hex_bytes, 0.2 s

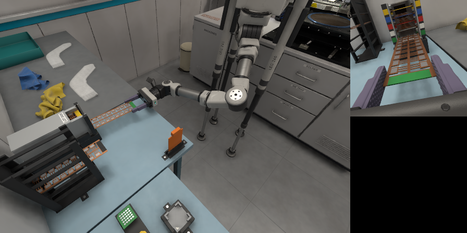R -213 587 595, -80 3 -60, -60 1 80, 65. Base. Camera 1519, 1 74 67, 100 -1 0

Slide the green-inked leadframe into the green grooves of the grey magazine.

7FE8038618008008007E8800800800
